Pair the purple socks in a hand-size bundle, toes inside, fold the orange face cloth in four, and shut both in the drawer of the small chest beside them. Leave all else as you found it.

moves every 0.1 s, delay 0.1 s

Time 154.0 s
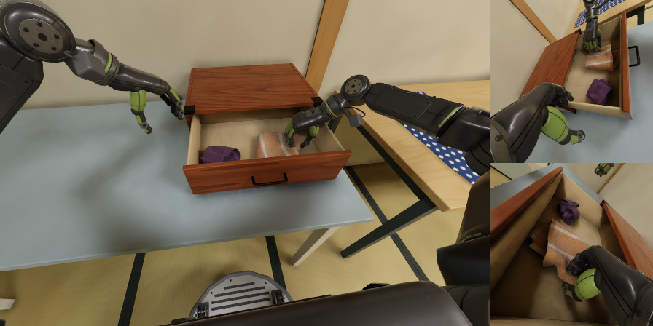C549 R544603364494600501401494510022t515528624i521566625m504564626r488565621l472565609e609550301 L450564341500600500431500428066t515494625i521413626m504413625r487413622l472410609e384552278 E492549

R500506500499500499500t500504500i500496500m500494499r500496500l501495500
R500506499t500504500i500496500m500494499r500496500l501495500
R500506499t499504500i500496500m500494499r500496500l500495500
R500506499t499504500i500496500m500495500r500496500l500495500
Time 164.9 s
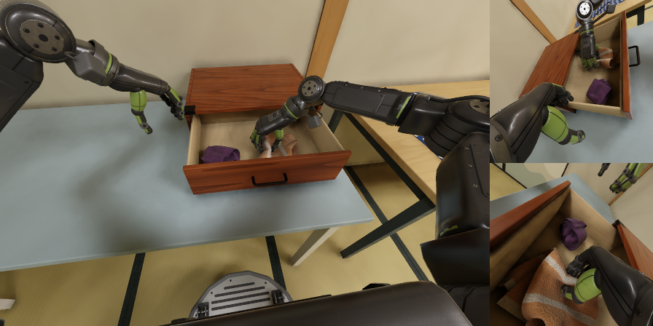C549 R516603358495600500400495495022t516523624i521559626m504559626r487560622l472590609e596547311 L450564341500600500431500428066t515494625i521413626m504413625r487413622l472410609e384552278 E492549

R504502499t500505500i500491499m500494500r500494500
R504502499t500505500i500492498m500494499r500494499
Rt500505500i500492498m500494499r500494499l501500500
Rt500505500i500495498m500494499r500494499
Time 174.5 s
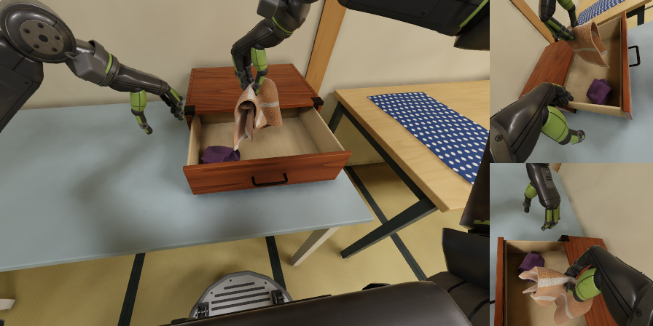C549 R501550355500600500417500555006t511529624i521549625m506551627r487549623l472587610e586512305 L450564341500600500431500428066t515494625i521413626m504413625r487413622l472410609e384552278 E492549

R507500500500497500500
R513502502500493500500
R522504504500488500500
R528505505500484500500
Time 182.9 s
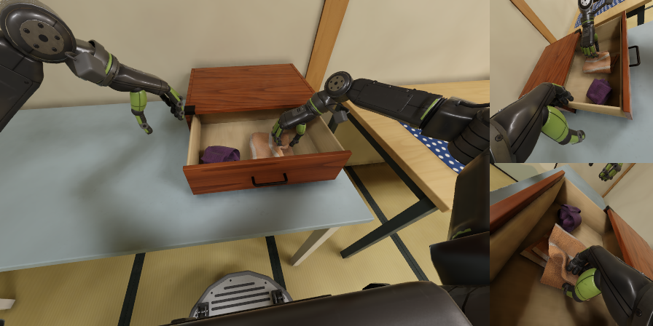C549 R534603364496600501400496503025t515527624i521566626m504567625r487568622l472569609e604547306 L450564341500600500431500428066t515494625i521413626m504413625r487413622l472410609e384552278 E492549

R498500499t500504500i500494500m500495500r500495500l500495500
R498500499t500504500i500494500m500495500r500495500l500495500
R498499500t500504500i500494500m500495500r500495500l500495500
R498500500t500504500i500493499m500495500r500495500l500495500
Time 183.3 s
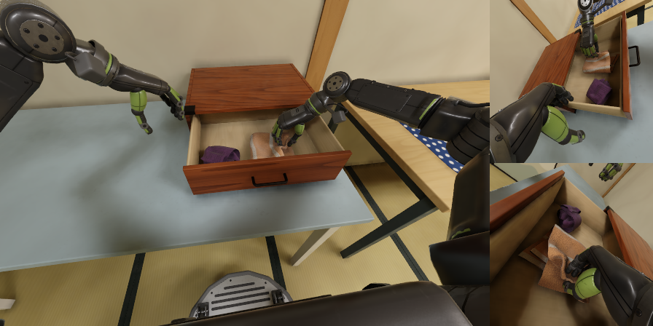C549 R533603364496600501400496503014t515531624i521560626m504560625r487561622l472563609e603547306 L450564341500600500431500428066t515494625i521413626m504413625r487413622l472410609e384552278 E492549

R498500499t500505500i500493499m500495500r500495500l500495500
R498500499t500505500i500493499m500495500r500495500l500495500
R498499499t500506500m500495500r500494500l500495500
R498499499t500507500i500494499m500495500r500494500l500495500
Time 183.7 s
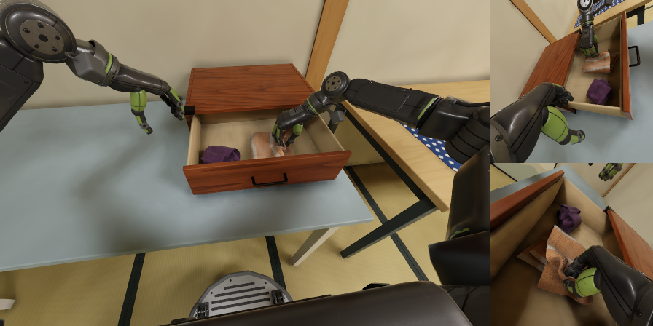C549 R532603364496600501400496503005t515534625i521554626m504555625r487556622l472557609e603547307 L450564341500600500431500428066t515494625i521413626m504413625r487413622l472410609e384552278 E492549

R498500499t500503499i500494499m500494500r500494500l500494500
Rm500494499r501495500
Rt501516496i499494498m500496498
Rt503533488i498487495m501494496
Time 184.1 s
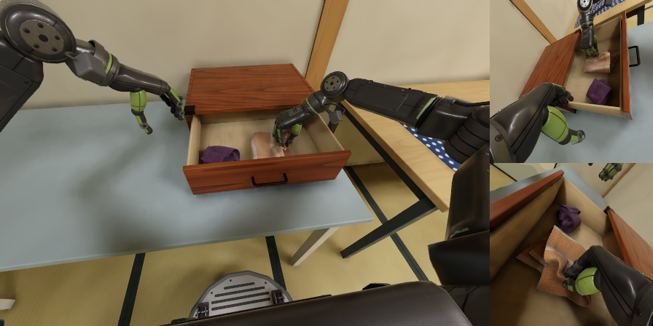C549 R532603364496600501400496503002t514533626i522549625m504550626r487549622l472550609e602547307 L450564341500600500431500428066t515494625i521413626m504413625r487413622l472410609e384552278 E492549

Rt506546477i497480490m501491494
Rt506548474i497476488m501489493
Ri496476488m501488493
hold
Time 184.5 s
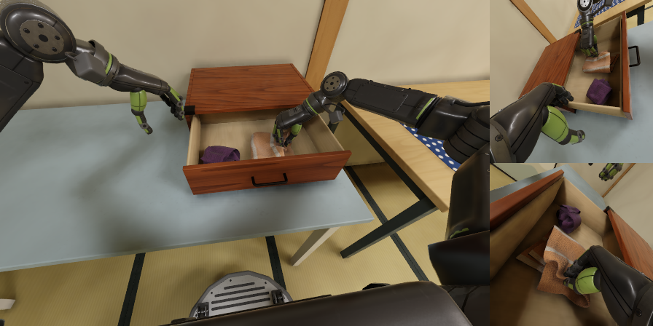C549 R532603364496600501400496503000t515537625i522550626m504550625r488547622l472549609e602547307 L450564341500600500431500428066t515494625i521413626m504413625r487413622l472410609e384552278 E492549

Ri497475487
Rt507545474m503489494
R499498500
R498494500
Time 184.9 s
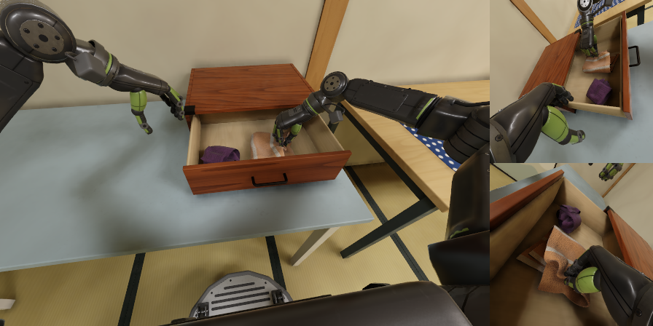C549 R532603364496600501400496503000t515539625i522551626m504550625r488547622l472549609e602547307 L450564341500600500431500428066t515494625i521413626m504413625r487413622l472410609e384552278 E492549

R497489499
R496485499
R496483500
R496482500
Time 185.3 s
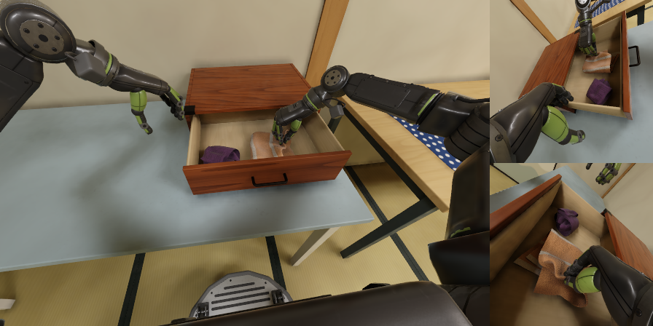C549 R530598364496600500400496503000t515540625i522551626m506550625r488547622l472549609e602546307 L450564340500600500431500428066t515494625i521413626m504413625r487413622l472410609e384552278 E492549

R496482500e496490502
R496485500
R497487500
hold
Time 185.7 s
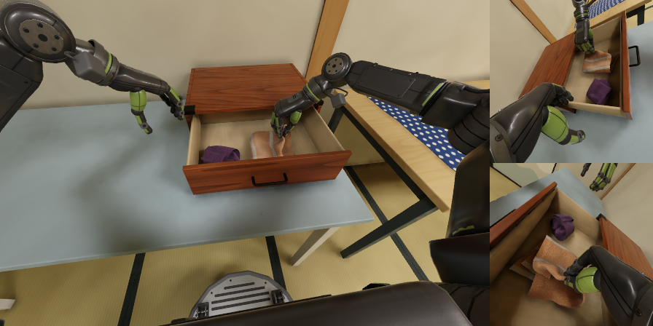C549 R529592364496600500400496503000t515540625i522551626m506550625r488547622l472549609e601542307 L450564340500600500431500428066t515494625i521413626m504413625r487413622l472410609e384552278 E492549

hold
R500499499
hold
R499498498
R497495497
R495491497
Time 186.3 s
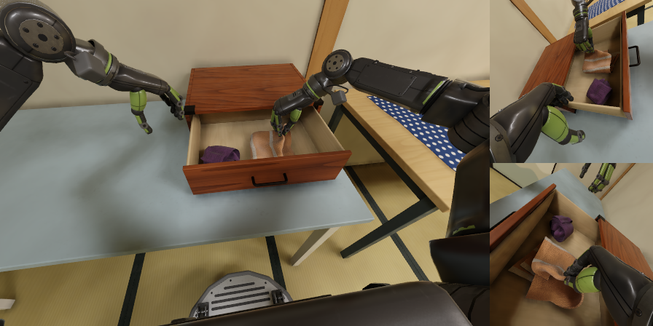C549 R529591364496600500400496503000t515540625i522551626m506550625r488547622l472549609e600542308 L450564340500600500431500428066t515494625i521413626m504413625r487413622l472410609e384552278 E492549

R493487496
R491485495
R491485495500500499500
R491485495
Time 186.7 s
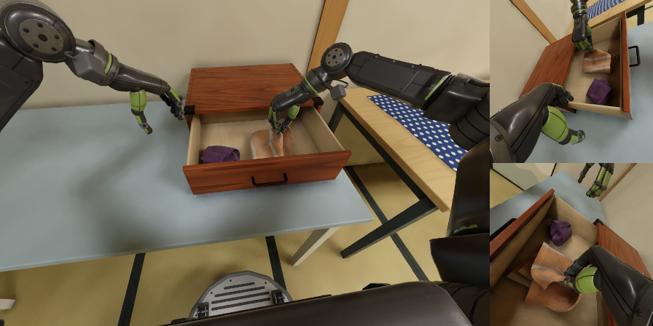C549 R526586363496600501400496503000t515540625i522551626m506550625r488547622l472549609e599540308 L450564340500600500431500428066t515494625i521413626m504413625r487413622l472410609e384552278 E492549

R492487496
R494490496
R497494497
hold
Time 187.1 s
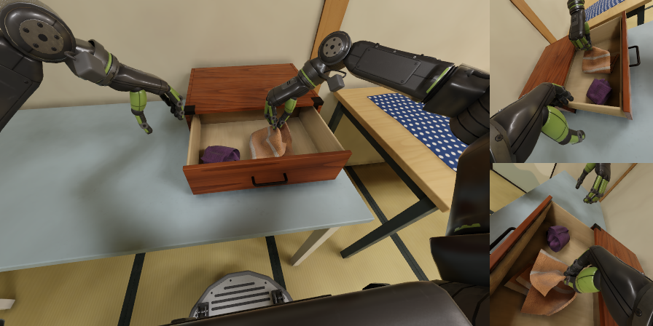C549 R523581361497600500400497503000t515540625i522551626m506550625r488547622l472549609e598538308 L450564340500600500431500428066t515494625i521413626m504413625r487413622l472410609e384552278 E492549

hold
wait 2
R501500498
R505501495500501500500
R509503490e511498491
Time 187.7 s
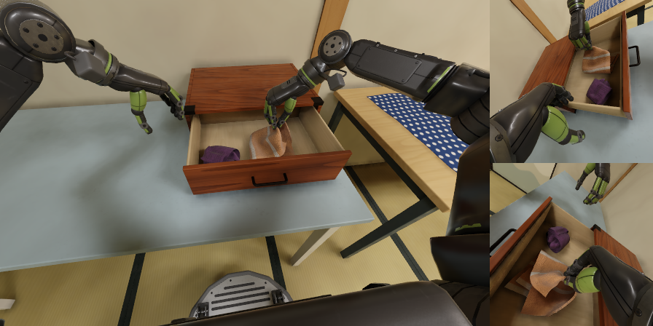C549 R523581361497600500400497503000t515540625i522551626m506550625r488547622l472549609e598537308 L450564340500600500431500428066t515494625i521413626m504413625r487413622l472410609e384552278 E492549

R512504487500502500500
R514506486500503500500
R515508487500503500500
R515510489500503500500
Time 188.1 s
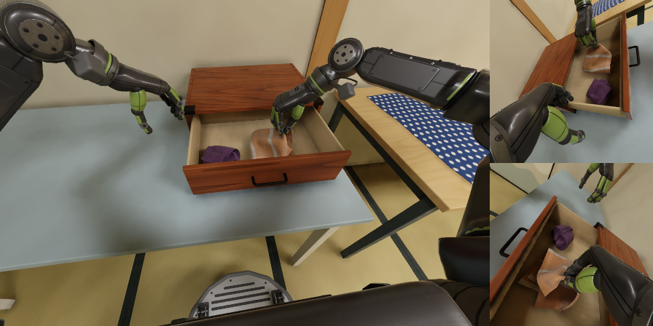C549 R528583356497600501400497507000t515540625i522551626m506550625r488547622l472549609e604537304 L450564340500600500431500428066t515494625i521413626m504413625r487413622l472410609e384552278 E492549

R513510491
R510508493499502500500
R506504496
hold
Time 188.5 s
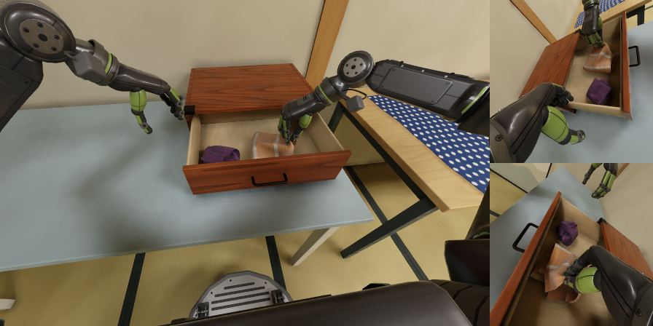C549 R533588353497600500401497510000t515540625i522551626m506550625r488547622l472549609e609540299 L450564341500600500431500428066t515494625i521413626m504413625r487413622l472410609e384552278 E492549

hold
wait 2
R501503501
R503509503
R504513504
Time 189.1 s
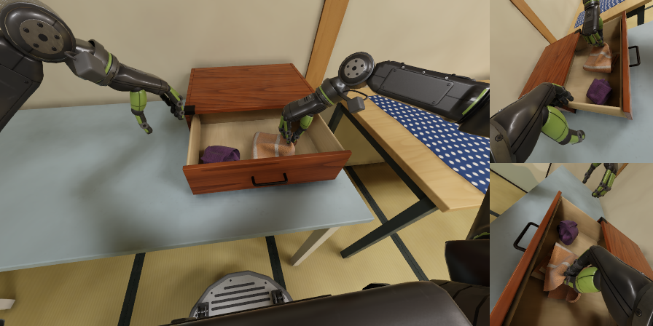C549 R534588353497600500401497510000t515540625i522551626m506550625r488547622l472549609e610541299 L450564341500600500431500428066t515494625i521413626m504413625r487413622l472410609e384552278 E492549

R504514504501500500500
R504513505
R504513505
R502512506
